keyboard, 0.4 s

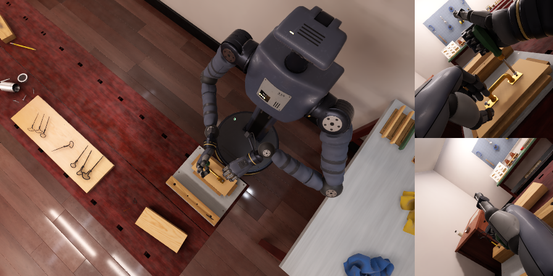R 30 1023 112, 47 -9 -88, -88 -4 -47, 0, tips 68 94 79, 22 49 70, 5 48 69, -12 43 67, -29 47 61. L 110 1122 154, -33 93 -18, 81 38 46, 21, tips 14 -29 124, 21 -65 125, 4 -65 125, -12 -65 122, -28 -67 109. Base. Camera 2089, 1 96 27, 100 -1 0

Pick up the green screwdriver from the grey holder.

R> a2 s1 e2
